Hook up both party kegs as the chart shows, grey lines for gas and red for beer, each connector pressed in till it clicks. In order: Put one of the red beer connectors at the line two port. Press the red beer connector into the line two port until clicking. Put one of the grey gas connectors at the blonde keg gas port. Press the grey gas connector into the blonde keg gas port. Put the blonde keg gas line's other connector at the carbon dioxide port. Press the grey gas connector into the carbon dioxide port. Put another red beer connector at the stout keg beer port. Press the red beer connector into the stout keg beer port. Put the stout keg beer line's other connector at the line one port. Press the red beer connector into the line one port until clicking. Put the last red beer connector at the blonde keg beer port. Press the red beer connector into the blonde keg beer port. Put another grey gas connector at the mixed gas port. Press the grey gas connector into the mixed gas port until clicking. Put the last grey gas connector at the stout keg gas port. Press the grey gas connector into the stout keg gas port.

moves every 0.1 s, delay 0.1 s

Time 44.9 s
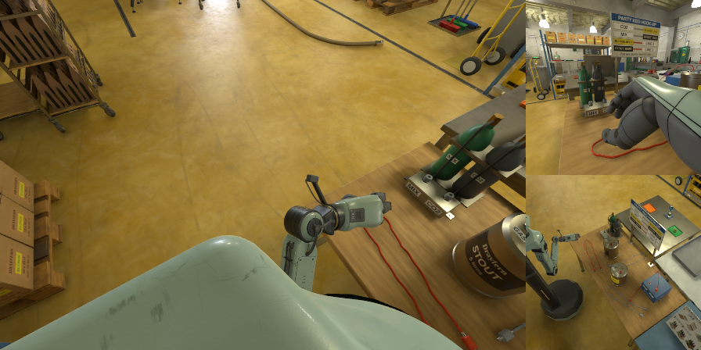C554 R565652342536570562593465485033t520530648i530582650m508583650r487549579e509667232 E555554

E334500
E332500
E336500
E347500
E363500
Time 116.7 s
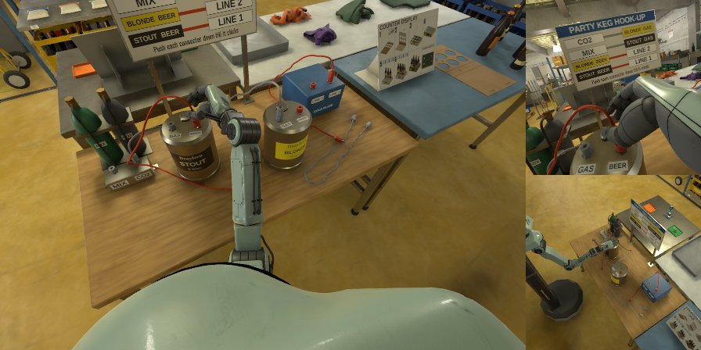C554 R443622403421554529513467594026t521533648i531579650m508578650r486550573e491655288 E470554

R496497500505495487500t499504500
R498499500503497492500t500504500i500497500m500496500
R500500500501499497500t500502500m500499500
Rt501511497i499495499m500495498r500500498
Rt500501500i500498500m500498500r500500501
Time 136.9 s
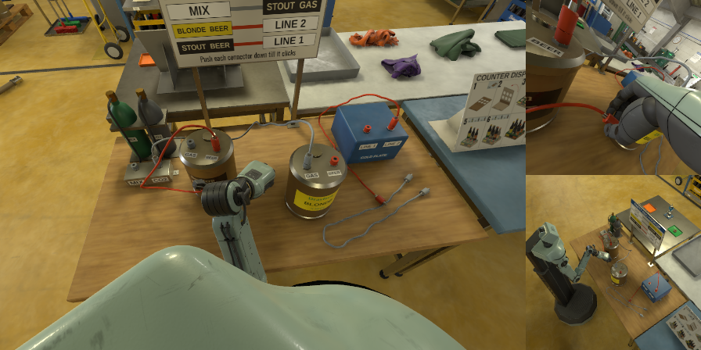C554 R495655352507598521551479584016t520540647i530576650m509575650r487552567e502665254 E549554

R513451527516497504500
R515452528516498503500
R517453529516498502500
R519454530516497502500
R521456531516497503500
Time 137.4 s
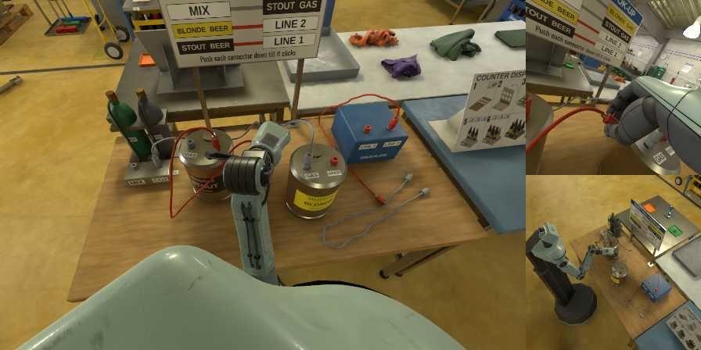C554 R502630367500589545548460578016t520540647i530576650m509575650r487552567e502662269 E549554

R525459532516498504500
R528463534515498504500
R532469536514498505500
R537475538513498507500
R542484538511499509500
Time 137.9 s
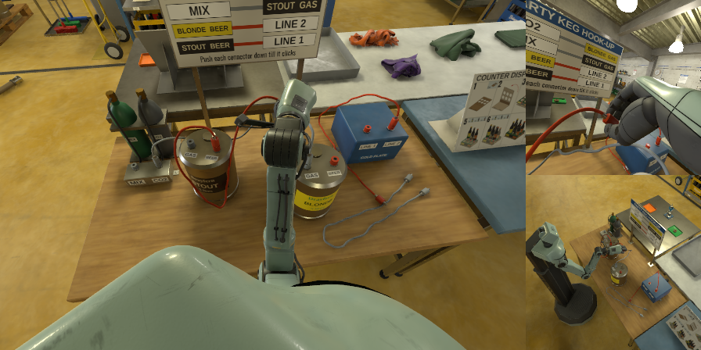C554 R517605388491571570548442566016t519540647i530575650m509575650r487552567e510657282 E549554

R546492536510500511500
R549500533509500513500
R552506530507501514500
R554512526506502515500
R555518523505503516500
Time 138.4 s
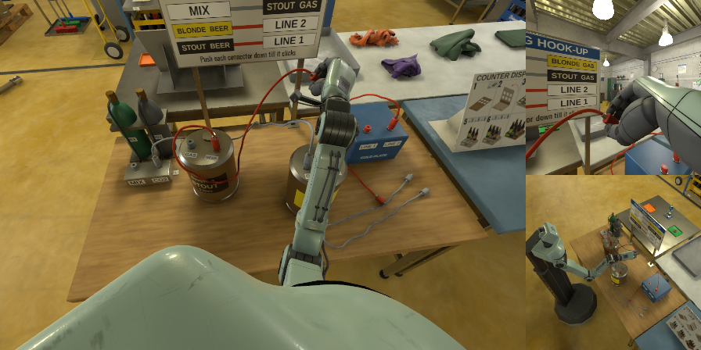C554 R542600408476555580559443557016t519540647i530575650m509575650r487552567e524653288 E549554

R556523518504504516500
R555525514504505516500
R554529511504506517500
R554531508503507517500
R553533505502507517500
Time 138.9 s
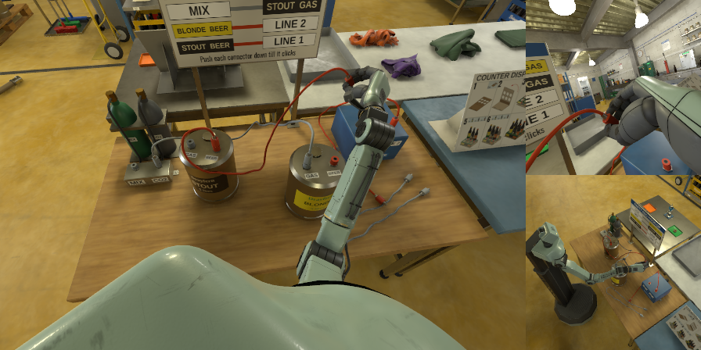C554 R572611417468539586577459548016t519540647i530575650m509575650r487552567e535650288 E549554

R550535502502507517500
R547537499503508516500
R543536498503508515500
R535532497502507512500
R528527497501506510500
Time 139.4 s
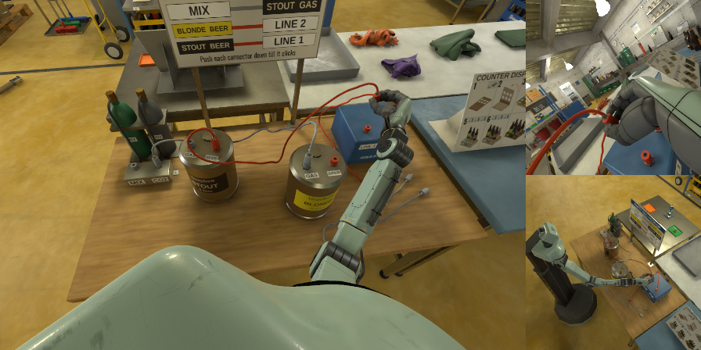C554 R597626419469525591591480537016t519540647i530575650m509575650r487552567e542648287 E549554

R519522497500505507500
R511516498500504505500t504521493m499487494
R504510499
hold
hold
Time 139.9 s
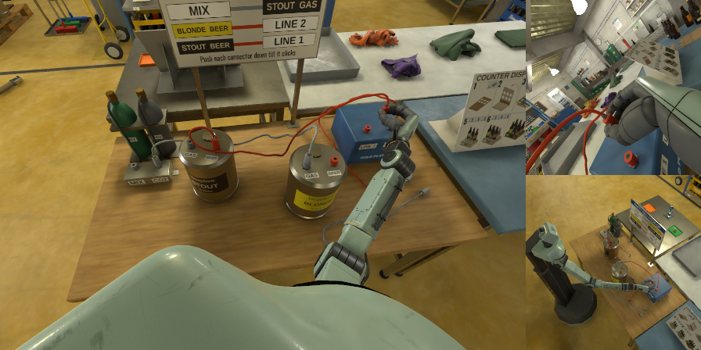C554 R609638417473519595596493528016t519540647i530575650m509575650r487552567e544648286 E549554

hold
hold
hold
R503490497
R507480494
R510470492
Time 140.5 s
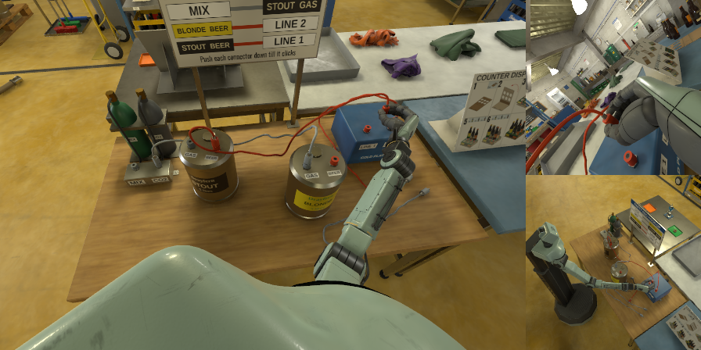C554 R609638417473519594596493528016t519540647i530575650m509575649r487552567e545648286 E549554

R512463490
R515454487
R516448486
R517446485
R517444484
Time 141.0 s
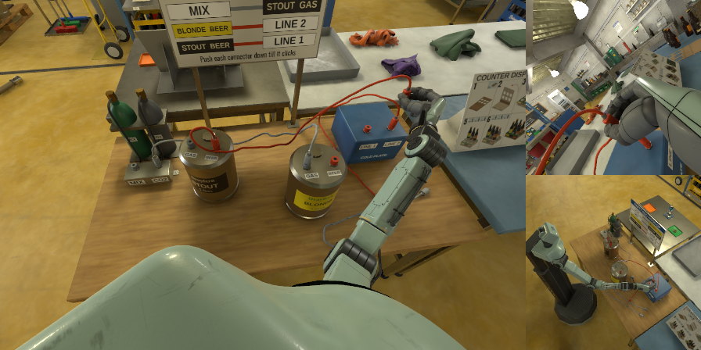C554 R616615411474519595596493528016t519540648i530575649m509575649r487552567e551644287 E549554

R518444484
R518444485
R518444484
R518444484
R517446485
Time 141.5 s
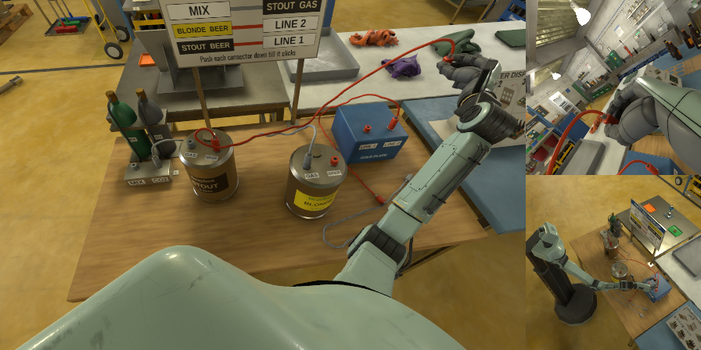C554 R626584402474519595596493528016t519540648i530575649m509575649r487552567e564632292 E549554

R516449486
R513457488
R511465490
R508474493
R506481495
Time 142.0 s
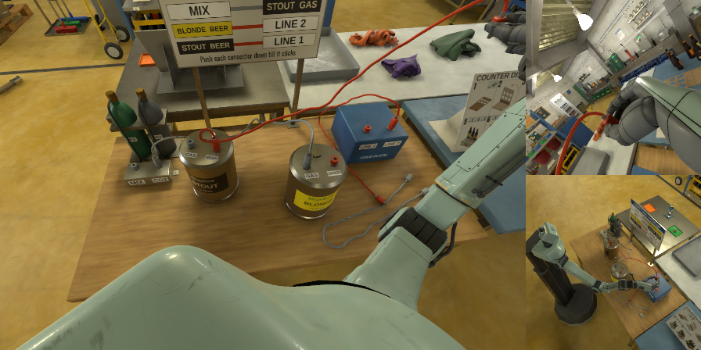C554 R634558395473519594596493528016t519540648i530575649m509575649r487552567e576617295 E549554

R504491498
R501497499t506522493i499491497
R500500500
hold
hold
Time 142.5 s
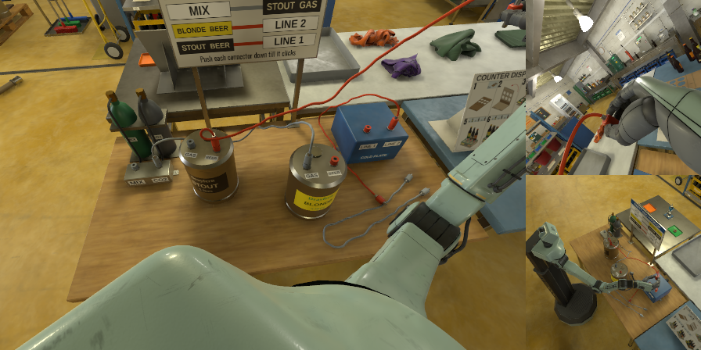C554 R635553393474519594596493528016t519540648i530574649m509575649r487552567e578614295 E549554

hold
R500500500500500501500
hold
hold
hold
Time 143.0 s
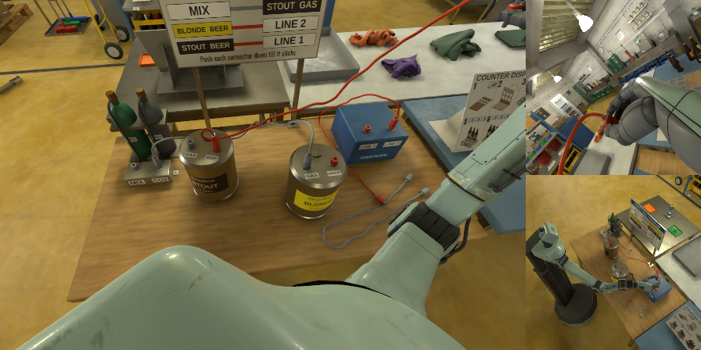C554 R635553394473519594596494528016t519540648i530574649m509575649r487552567e578614295 E549554

hold
hold
hold
hold
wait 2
R491498499499498501500
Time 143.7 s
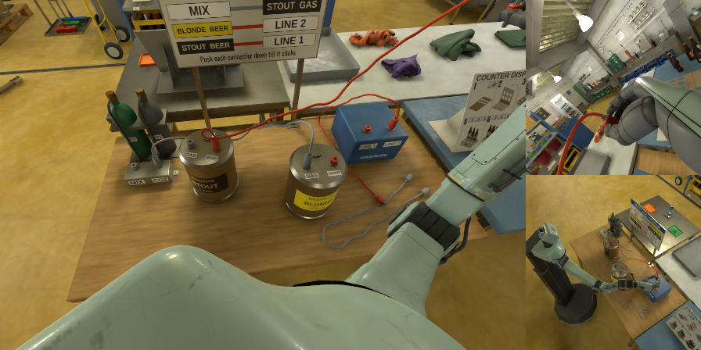C554 R635553394473519594596494528016t519540648i530574649m509575649r487552567e578614295 E549554

R480495499499495501500
R470493499498493501500
R462492498496491501500
R454490497496488502500
R447488497496486502500
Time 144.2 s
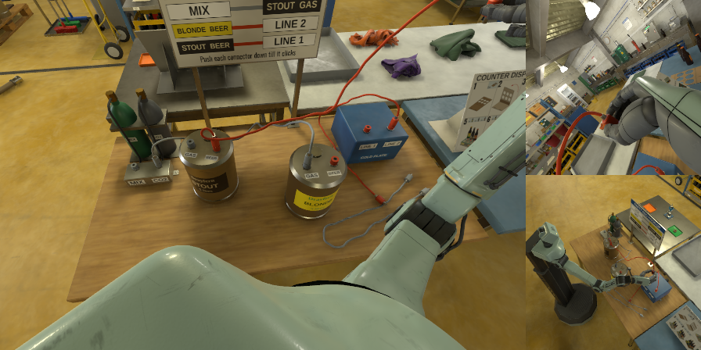C554 R620550393462523590592496540016t520540648i530574649m509575649r487552567e577614296 E549554

R443487498495485502500
R441487498494485502500
R441487498494485502500
R441487498495485502500
R441487498495485502500
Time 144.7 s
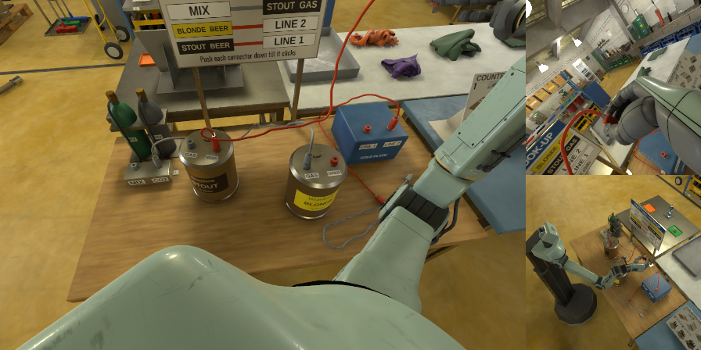C554 R587544391439528574578505562016t521540648i530575649m509575649r487552567e574610302 E549554

R441488498495484502500
R440489499495484502500
R440489499495485502500
R440489499495485502500
R440490499495485502500
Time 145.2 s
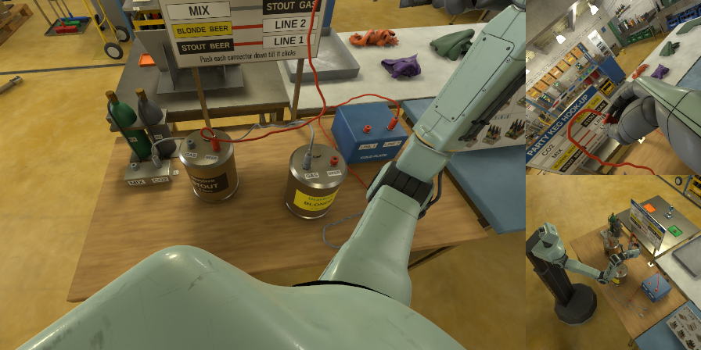C554 R553538389421532552558514580016t521540648i530575649m509575649r487552567e568603312 E549554

R440491499495485502500
R440491499495485502500
R440493500495485502500
R440495501495486502500
R441498501495487502500
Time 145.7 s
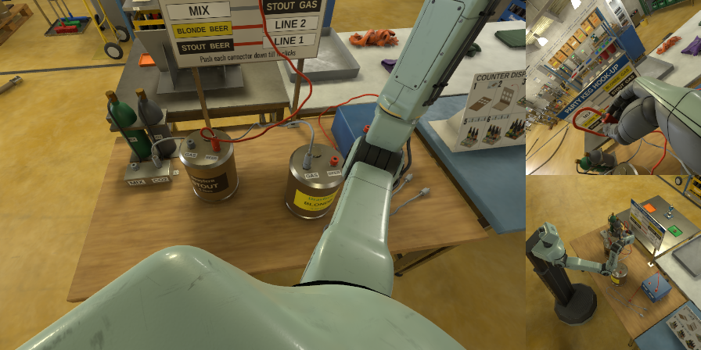C554 R519534388409532525533523591015t522540648i530575649m509574649r487552567e555596324 E549554

R443499502496487502500
R451504503497489501500t502521492m499489495
R461509503497492501500
R472511503498494501500
R481509503499496501500
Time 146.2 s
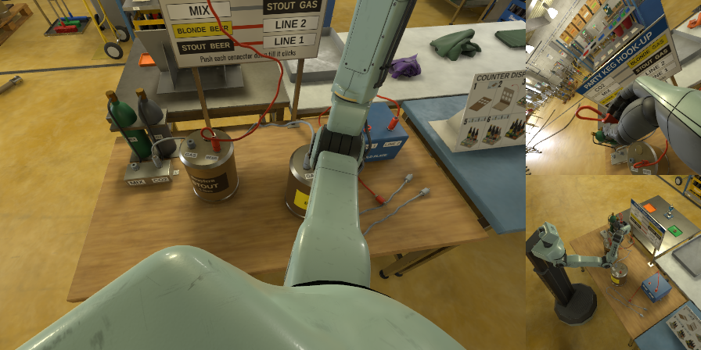C554 R492536388405531503514531594015t522540648i530576650m508574649r487552567e538595332 E549554

R491505502
R498502500t501521493m499489496
hold
hold
hold
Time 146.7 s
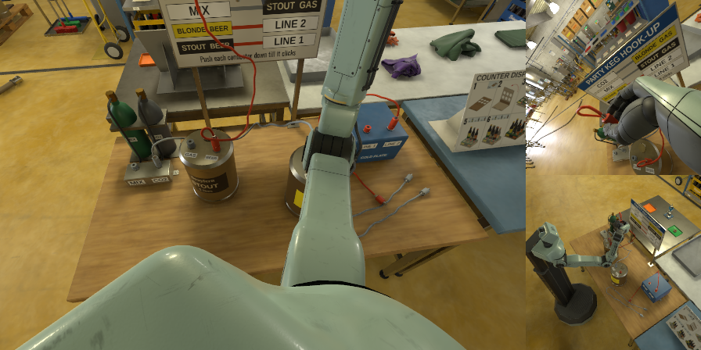C554 R488538389405531501511531594015t521540648i530576649m508574649r487552567e534597332 E549554

hold
hold
Rt500521492
hold
hold
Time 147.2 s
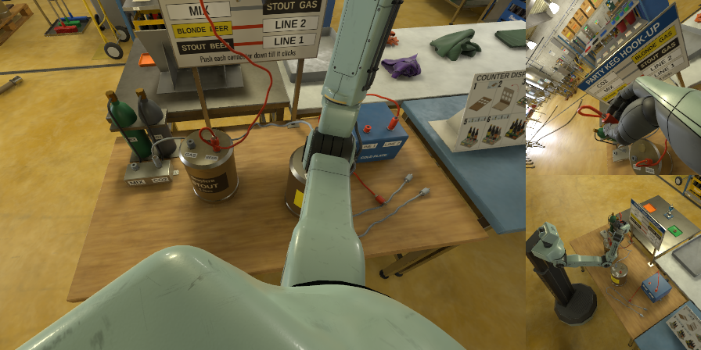C554 R488538389405531501511531594015t521540648i530576649m508574649r487552567e534597332 E549554

hold
hold
hold
hold
hold
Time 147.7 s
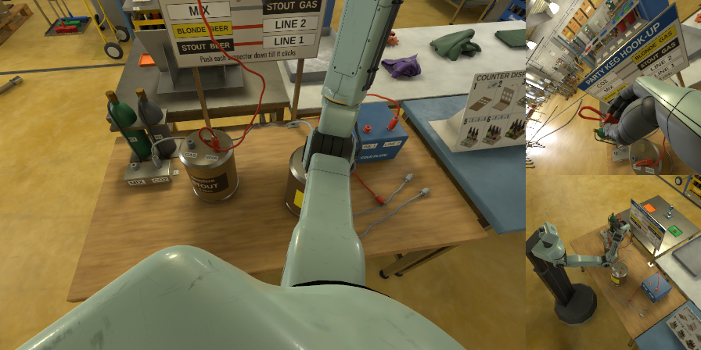C554 R488538389405531501511531594015t521540648i530576649m508574650r487552567e534597332 E549554

hold
hold
hold
Rt500521493i500490497
hold
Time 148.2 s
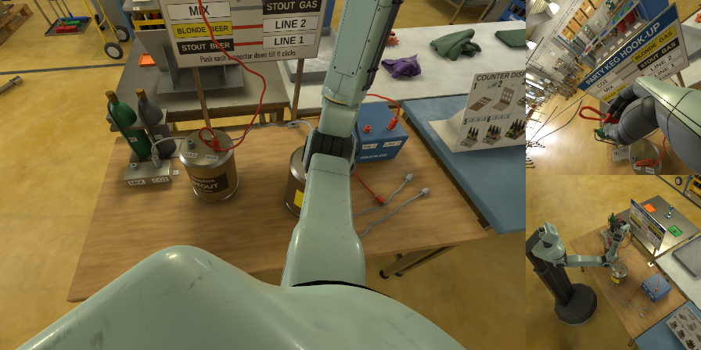C554 R488538389405531501511531594015t521540648i530576649m508574650r487552567e534597332 E549554

R500500500
R501506502
R502516504501502500500
R507525506501504499500
R514532508502505499500
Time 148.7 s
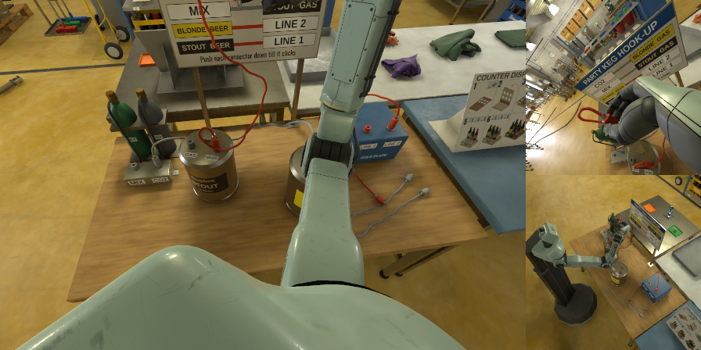C554 R489543390405531503513531594015t520540648i531575649m508574650r487552567e534600331 E549554

R525537509503507499500
R535540509504510499500
R542540509504512499500
R544539509504513499500
R545538508504513499500
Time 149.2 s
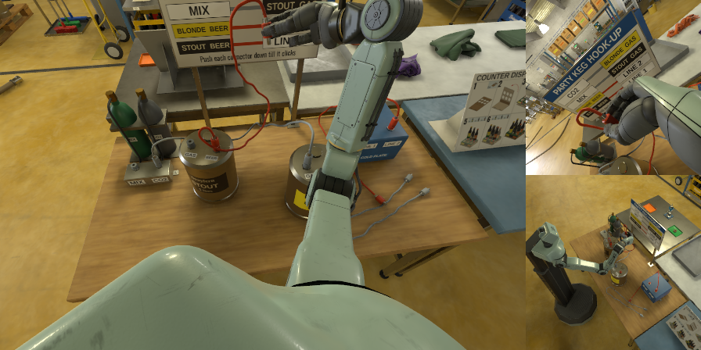C554 R507564396408533522530524592015t520540648i531575649m508575650r487552567e538618321 E549554

R545538508504513498500
R546537508505513498500
R547537508505514499500
R547536508504514499500
R546535509504514498500
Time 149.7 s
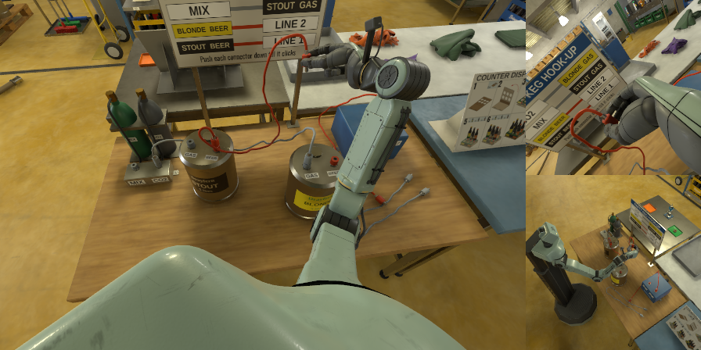C554 R533585402418532547553515583015t519540648i531575649m508575650r487552567e542635305 E549554

R547535509505514498500
R547536508505514499500
R547535508505514499500
R548535509505514499500
R547535509505514499500
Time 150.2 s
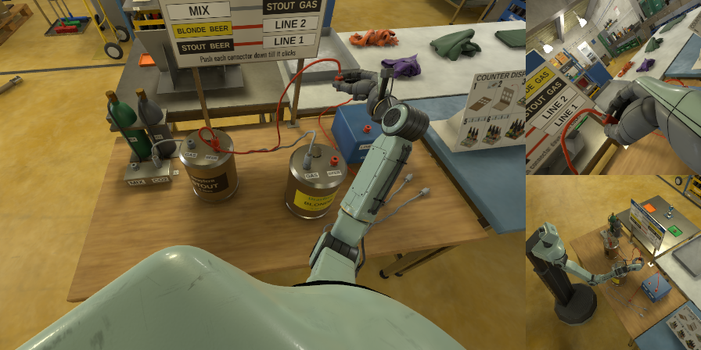C554 R560605408434529569573506568015t519540648i531575649m508575650r487552567e542645292 E549554

R548535509504514498500
R547534509504514498500
R548534509505515499500
R546534509505514499500
R544532509505513499500
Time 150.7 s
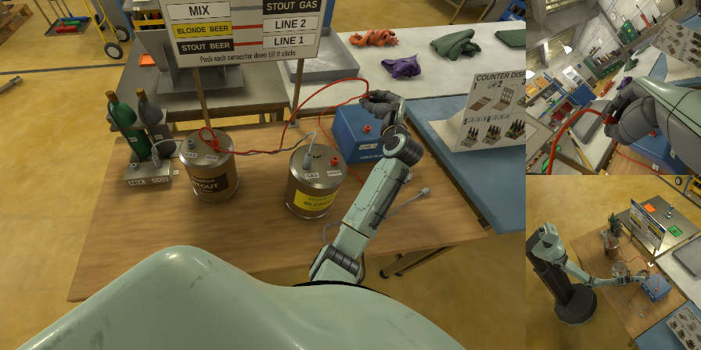C554 R588624413454525585588499548015t519540648i531575649m508575650r487552567e542649285 E549554

R539528508504512499500
R533523507503511499500
R525517506503509499500t503521493i498491497m499487494
R517512505502506500500
R509506503501503500500
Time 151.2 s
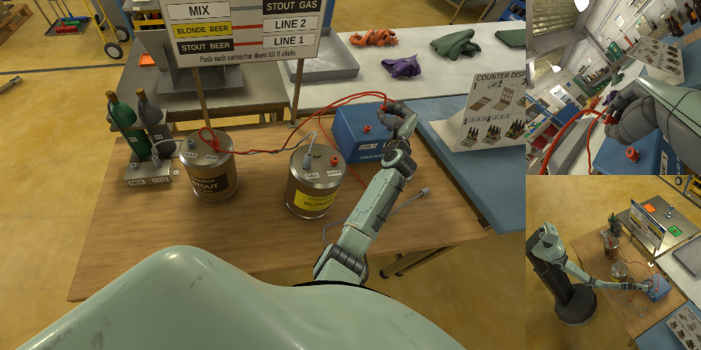C554 R607637417471520594595494530015t519540648i530575649m508575650r487552567e544648285 E549554

R504502502500502500500
hold
hold
hold
hold
hold
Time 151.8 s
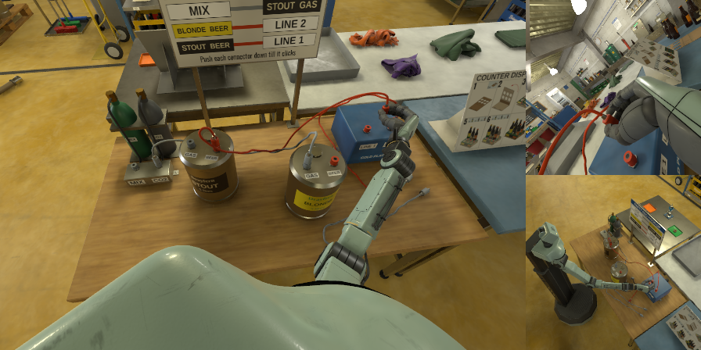C554 R609638417473519594596494528015t519540648i530575649m507575650r487552567e544648286 E549554

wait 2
R495503500501500501500
R489507500501500502500
R487511500501500503500
R487514501501500503500
R490517501501500503500
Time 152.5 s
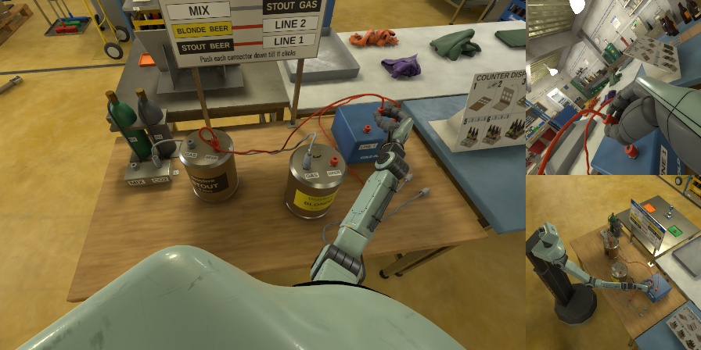C554 R605641418473518595596496528015t519540648i530575649m507575650r487552567e542649285 E549554

R494517500501500503500
R497514500
R498511500
R499508500
R500507500
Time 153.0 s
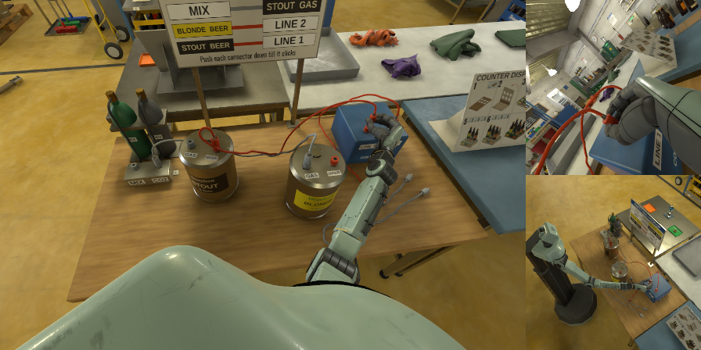C554 R601649418472515595596499528015t519540648i530575649m507575650r487552567e540651284 E549554

R500506500
R501505500
R500506499
R500506499
hold
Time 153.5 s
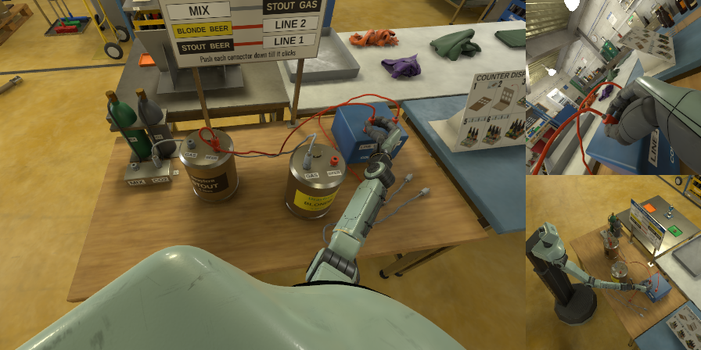C554 R601652418472515595596499528015t519540648i530575649m507575650r487552567e540651284 E549554

hold
hold
R500507501t503525491i499488496m500485493
R500511501t504528489i498486495m500484492
R500512501t503530488i498485495m499483492
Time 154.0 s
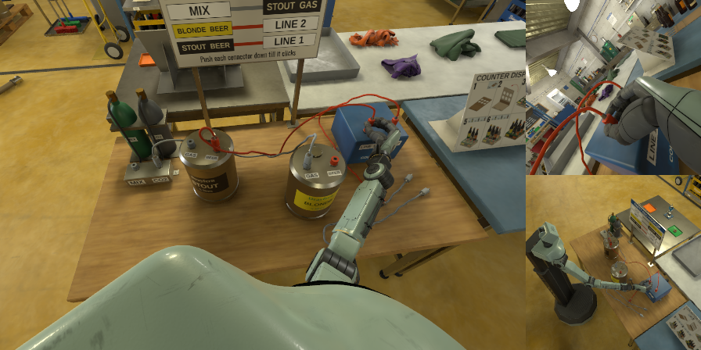C554 R602654418472515595596499528015t520540648i530575649m508574650r487552567e540651284 E549554

R500510501
R499510501
hold
hold
R499502500t500523492i498488496m499487495
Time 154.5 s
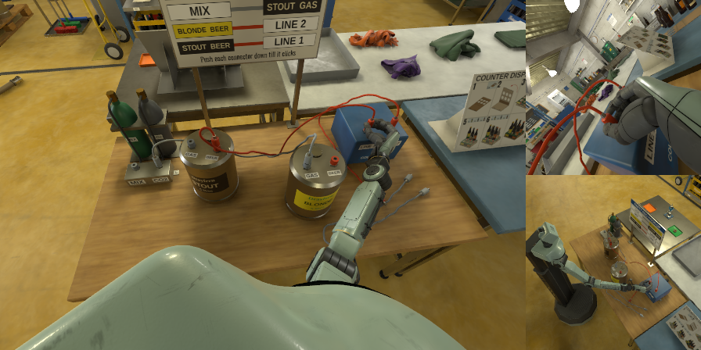C554 R602655419473514595596498528015t522541648i531575650m508574649r487552567e540651285 E549554

R499496499498499500500t500508498i499496499m500496499
R500493501496497495500t501500500i500501500m500500499
R500490502493496489500t501500500m500500499
R499487502492496487500t501500500i500501500m500501500
R499486503492495487500t501500499i500501500m500501500
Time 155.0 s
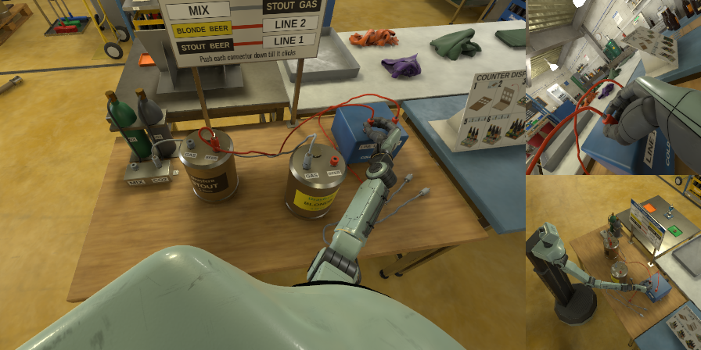C554 R601653418471523593595493532018t521538648i531577650m508575649r487552567e541650284 E549554

R500488504492495487500t501498499i500503500m500503500
R500488503492495486500i500502500
R499489503492495487500t501498500
R499489503492495487500t499498501m500501500r500498505
R498491503492495487500t498498501r500499506
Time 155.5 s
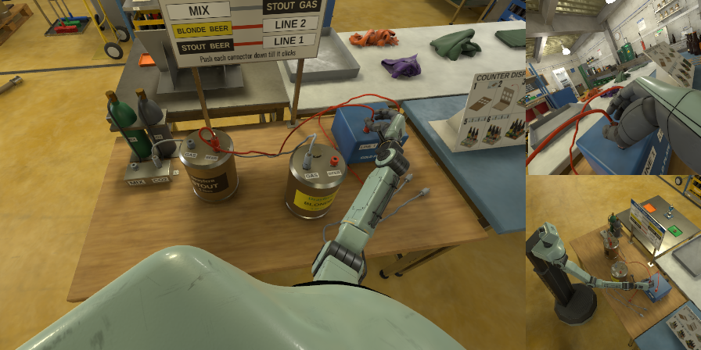C554 R601648419471542586588476541023t522536647i531579650m508578649r487552567e544647287 E549554

R499493503492495487500t497499501i500499500m500499500r500497511
R499495503492495487500t498503500i500496500m500496500
R498497503493495488500t499505500
R499498502496497492500i500496500m500496500
Rt500503500i500499500m500499500
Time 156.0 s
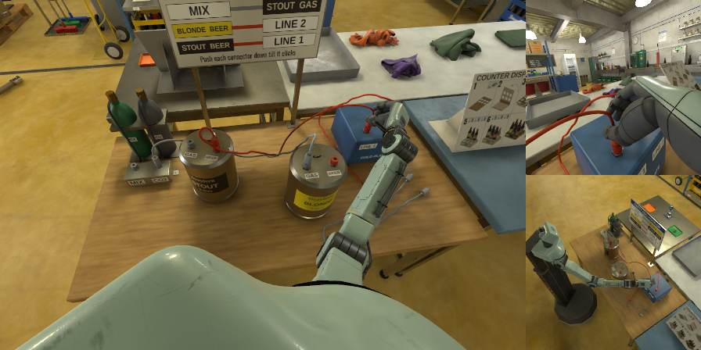C554 R601645421477561575576463554021t519536649i531576650m508576649r487548579e546644291 E549554

Rt501512496i499494498m500495498r500500497
Rt500501500i500498500m500498500r500500501
Rt500502501i500497501m500497501r500500501
Rm500498501
Rt500503500i500496500m500496500
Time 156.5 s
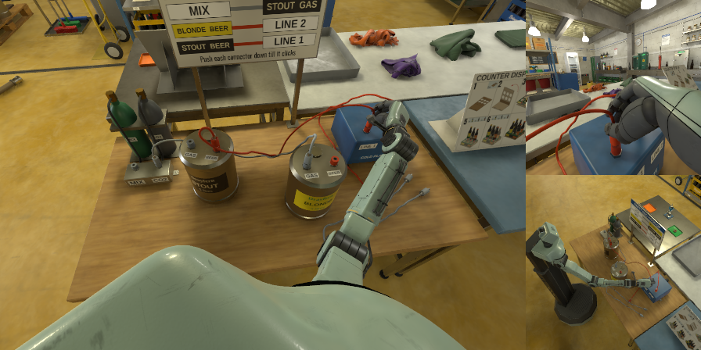C554 R601645421478564574573461556010t519542648i531572650m508571649r487548580e546643292 E549554

Rt500505500i500494500m500495500
Rt500506500i500494500m500496500
Ri500494500m500495500
Rt500501499i500493499m500495500
Ri500493499m500494500
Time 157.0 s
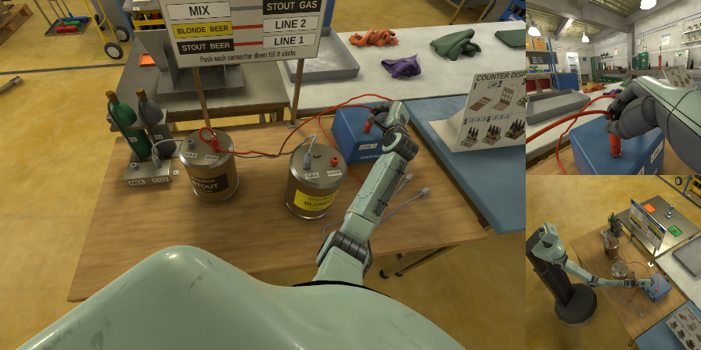C554 R601645421478564574573461556002t519544650i531565651m508566650r487548580e546644292 E549554

Rm500493499
Rt501513496i498495498m500496497r500500499
Rt502526492i496491496m499492494r500500497
Rt504536486i496487493m498487491r500500496
Rt504532488i497488495m498486493r500500496
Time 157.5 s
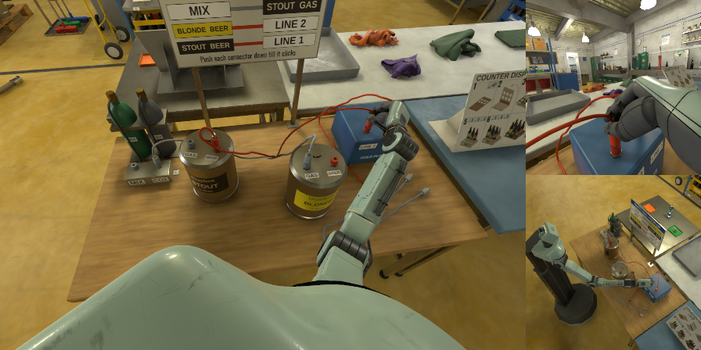C554 R601644421478564574573461556000t519544649i530559650m508563650r487548579e546643292 E549554

Rt504532487i497487495m499484492r500500497
Ri496488495r500500497
Rr500500497
Rt504532486r500501497
Rr500501497
